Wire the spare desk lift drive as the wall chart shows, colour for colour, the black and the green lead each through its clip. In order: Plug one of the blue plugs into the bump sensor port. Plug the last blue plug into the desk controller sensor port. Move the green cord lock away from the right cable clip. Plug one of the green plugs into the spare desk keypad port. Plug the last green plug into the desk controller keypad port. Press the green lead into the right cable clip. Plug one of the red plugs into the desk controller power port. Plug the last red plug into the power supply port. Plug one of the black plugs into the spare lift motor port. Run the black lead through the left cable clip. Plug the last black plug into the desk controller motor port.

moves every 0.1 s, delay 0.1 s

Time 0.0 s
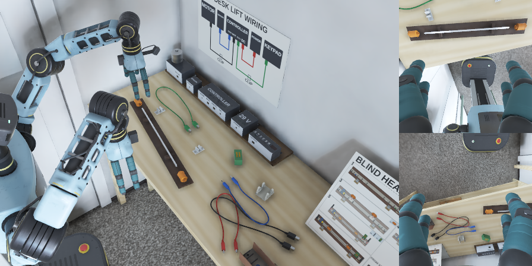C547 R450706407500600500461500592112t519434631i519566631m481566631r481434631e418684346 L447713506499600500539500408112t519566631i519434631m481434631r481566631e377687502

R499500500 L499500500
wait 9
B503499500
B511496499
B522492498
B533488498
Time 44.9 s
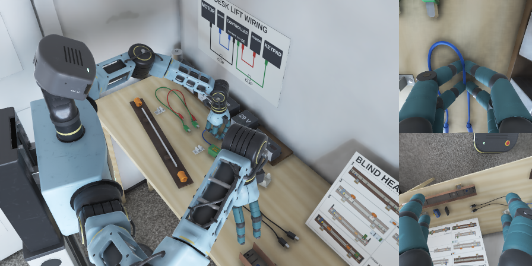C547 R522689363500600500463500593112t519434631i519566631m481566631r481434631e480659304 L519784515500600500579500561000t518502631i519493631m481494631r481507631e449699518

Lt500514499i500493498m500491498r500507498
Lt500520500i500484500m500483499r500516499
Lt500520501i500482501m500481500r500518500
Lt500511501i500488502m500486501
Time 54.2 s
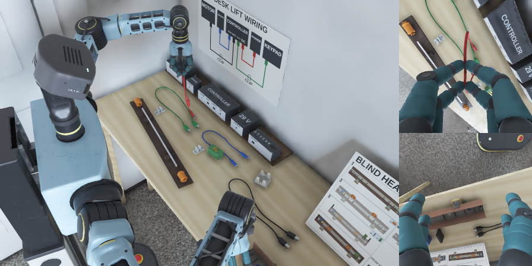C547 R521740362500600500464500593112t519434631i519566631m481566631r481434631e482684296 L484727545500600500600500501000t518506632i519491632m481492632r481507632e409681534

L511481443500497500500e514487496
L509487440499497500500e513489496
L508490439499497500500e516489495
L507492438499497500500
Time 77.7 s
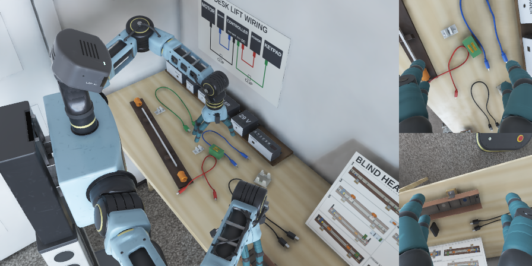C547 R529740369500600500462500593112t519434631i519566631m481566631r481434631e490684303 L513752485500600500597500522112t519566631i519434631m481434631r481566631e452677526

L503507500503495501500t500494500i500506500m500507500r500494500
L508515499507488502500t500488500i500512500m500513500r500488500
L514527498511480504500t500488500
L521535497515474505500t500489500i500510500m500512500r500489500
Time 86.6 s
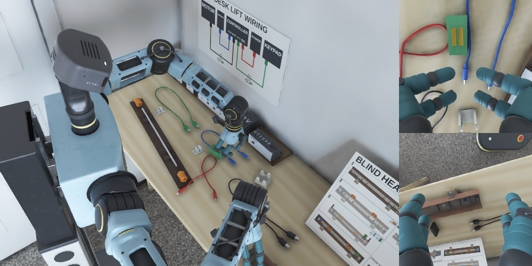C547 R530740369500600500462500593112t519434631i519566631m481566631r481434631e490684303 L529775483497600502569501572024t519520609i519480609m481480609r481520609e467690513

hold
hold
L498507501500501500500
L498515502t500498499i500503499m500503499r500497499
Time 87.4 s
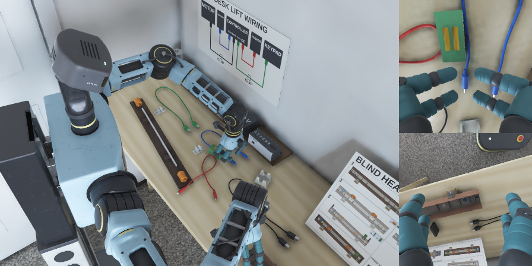C547 R529740369500600500462500593112t519434631i519566631m481566631r481434631e490684303 L529784483497600502572500569019t519518608i519483608m481483609r481518608e468695511

L498522501t500500501i500500501m500500501r500500501
L498518501
Lt500500501m500499501
L498507501
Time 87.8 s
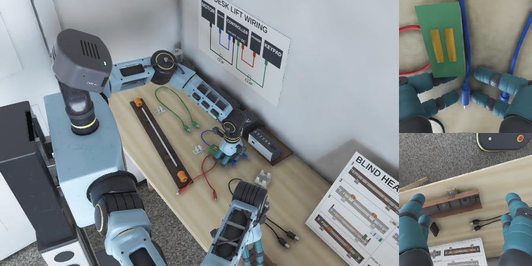C547 R529740369500600500462500593112t519434631i519566631m481566631r481434631e490684303 L529790483497600502573500569018t519518609i519483609m481484608r481517608e468699510

Lt500495500i500505500m500504501r500496501
hold
Lt500495500
Lt500496501i500504501m500503502r500497502
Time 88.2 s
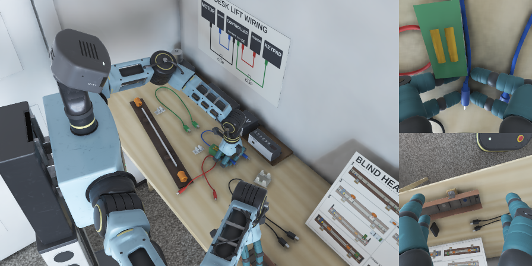C547 R529740369500600500462500593112t519434631i519566631m481566631r481434631e491684303 L529791483498600502573500568010t519513608i519487608m481487607r481513607e468699510

Lt500496501i500504501m500498502r500502502
Lt500496501i500504501
Lt500496501i500504501
Lt500496501i500504501
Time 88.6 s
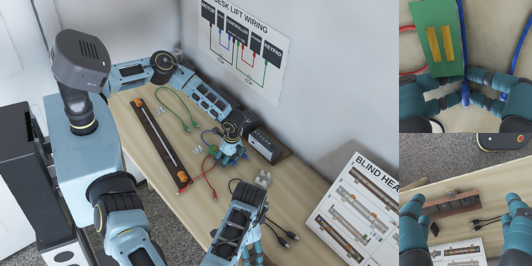C547 R529740369500600500462500593112t519434631i519566631m481566631r481434631e491684303 L529791483498600502573500568001t519509608i519491608m481488607r481513607e468700510

Lt500496501i500504501
Lt500501501i500502501
Lt500499499i500503498m500502500r500498500
Lt500497498i500506496m500505498r500495498
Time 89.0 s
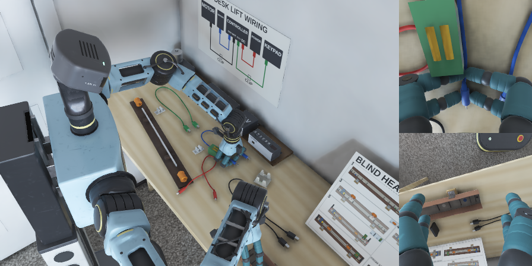C547 R529740369500600500462500593112t519434631i519566631m481566631r481434631e491684303 L529790483498600503573500568000t518507609i519493609m481487607r481513608e468699510

Lt500495497i500508495m500507497r500492497
Li500507495
Lr500494497
hold
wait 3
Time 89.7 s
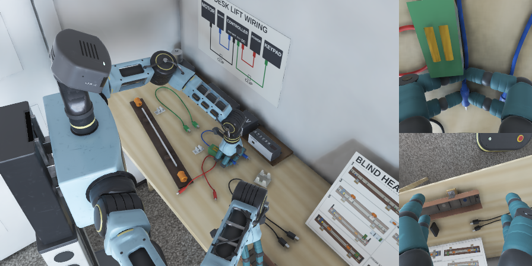C547 R529740369500600500462500593112t519434631i519566631m481566631r481434631e491684303 L529791483498600502573500568000t518507608i519493608m481489607r481511607e468700510

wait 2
Lt500493495i500511492m500510494r500491494
Lt500490492i500515487m500514489r500486489
Lt500489492m500515489
Li500515487
Lm500514490
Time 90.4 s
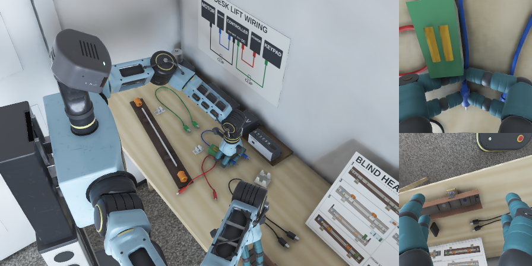C547 R529740369500600500462500593112t519434631i519566631m481566631r481434631e491684303 L529791483498600502573500568000t519506607i519494607m481490606r481511606e468700510

hold
hold
hold
hold
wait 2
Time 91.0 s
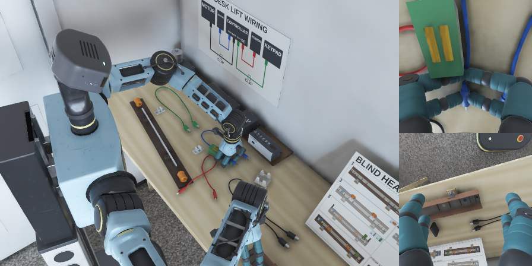C547 R529740369500600500462500593112t519434631i519566631m481566631r481434631e491684303 L529791483498600502573500568000t519506607i519494607m481490606r481511606e468700510

hold
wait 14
L498503500
L498502500
L498500500
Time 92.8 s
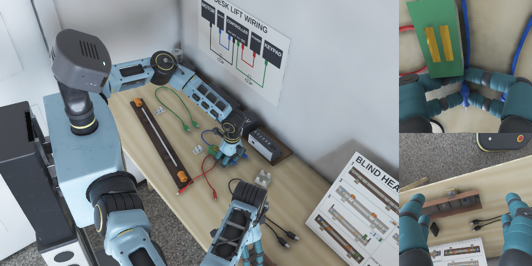C547 R529740369500600500462500593112t519434631i519566631m481566631r481434631e491684303 L529791483498600502573500568000t519506607i519494607m481490606r481511606e468700510

L498499501
L498498501
L498496501
L498495500
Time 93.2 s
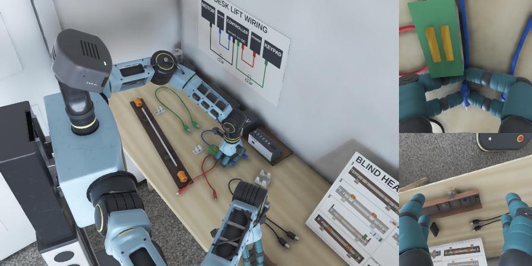C547 R530740369500600500462500593112t519434631i519566631m481566631r481434631e490684303 L529791483498600502573500568000t518506608i519494607m481490606r481511606e468699510

L499494500r500486489e501494499
L499494500
L499494500
L499493501
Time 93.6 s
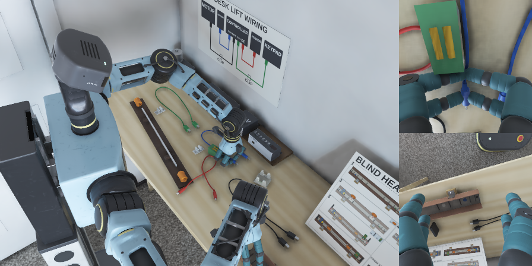C547 R529740369500600500462500593112t519434631i519566631m481566631r481434631e490684303 L529789483498600502573500569000t518506608i519494608m481490606r481511607e468698510

L499493501m500514489
hold
L498497500
hold
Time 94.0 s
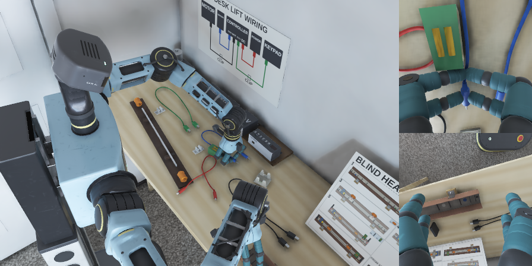C547 R529740369500600500462500593112t519434631i519566631m481566631r481434631e490684303 L529787484498600502573500569000t518506608i519494608m481490606r481511607e468697510

Li500516486
hold
hold
Lt500489491
Lr500485488
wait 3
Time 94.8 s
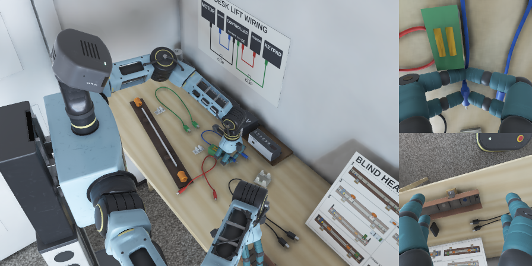C547 R529740369500600500462500593112t519434631i519566631m481566631r481434631e490684303 L529787483498600502573500569000t519506608i519494608m481490607r481511607e468696511

hold
hold
hold
hold
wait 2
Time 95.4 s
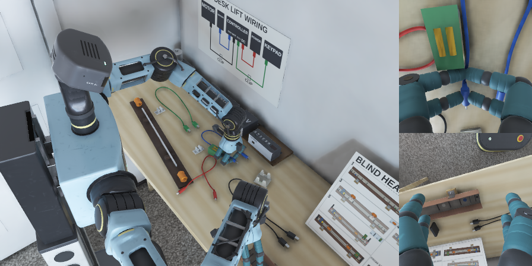C547 R529740369500600500462500593112t519434631i519566631m481566631r481434631e490684303 L529787483498600502573500569000t519506608i519494608m481490607r481511607e468696511

hold
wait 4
L499487501
L498475501500499500500
L495463504500494500500
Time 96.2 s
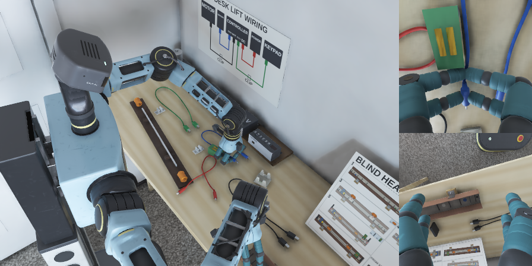C547 R529740369500600500462500593112t519434631i519566631m481566631r481434631e490684303 L529787483497600502573500569000t519506608i519494608m481490607r481511607e468696511

L491459507500487500500
L485459513500478500500
L481461516500470500500
L478463519500465500500
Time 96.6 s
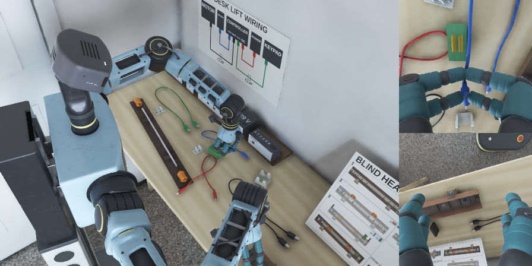C547 R529740369500600500462500593112t519434631i519566631m481566631r481434631e490684303 L526774486498600502562500578000t519506608i519494608m481490607r481511607e465689515

L478464519500463501500
L478464520500462501500
L479464519499463501500
L481468517499467501500
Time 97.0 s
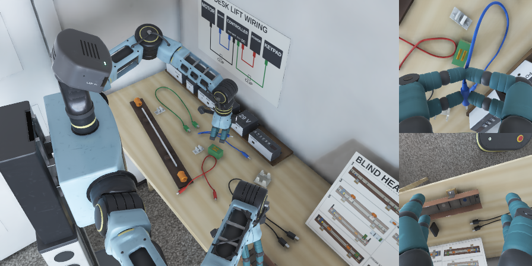C547 R529740369500600500462500593112t519434631i519566631m481566631r481434631e490684303 L520763492497600502528499596000t519506608i519494609m481490607r481511607e457682522

L484474513500473501500
L489484509500482501500
hold
hold
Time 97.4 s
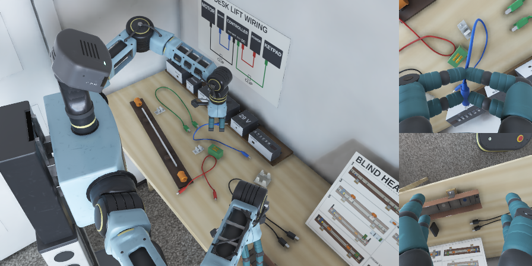C547 R529740369500600500462500593112t519434631i519566631m481566631r481434631e490684303 L515755495497600500502500600000t519506608i519494609m481490607r481511607e451678526

hold
hold
L491497510501496500500e492495504
L482496520502491500500
L470494535503485500500
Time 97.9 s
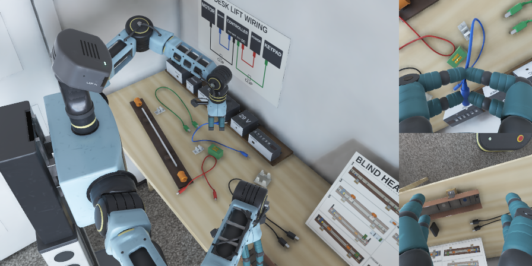C547 R529740369500600500462500593112t519434631i519566631m481566631r481434631e490684303 L515755496496600500498500600000t519506608i519494609m481490607r481511607e450677527

L460494546504480500500
L455493553504477500500
L452493555504476501500
L452493557504476502500e444512520
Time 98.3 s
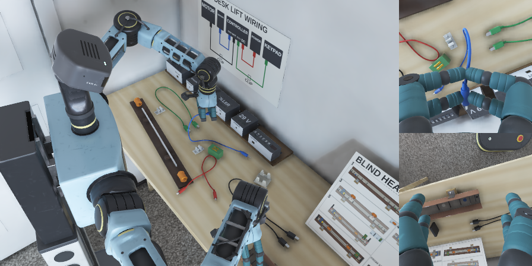C547 R529740369500600500462500593112t519434631i519566631m481566631r481434631e490684303 L504753508497600503479496598000t519506608i519494609m481490607r481511607e438676533

L453494558504477502500
L455496560504480502500
L457499561503483502500
L458502563503488502500
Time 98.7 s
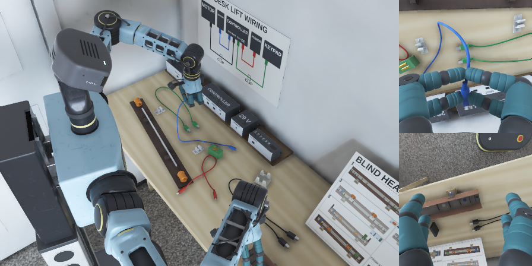C547 R529740369500600500462500593112t519434631i519566631m481566631r481434631e490684303 L492751524495600505459493591000t519506608i519494609m481490607r481511607e420680539

L460504564502491502500
L462507566
L465510565
L471519562
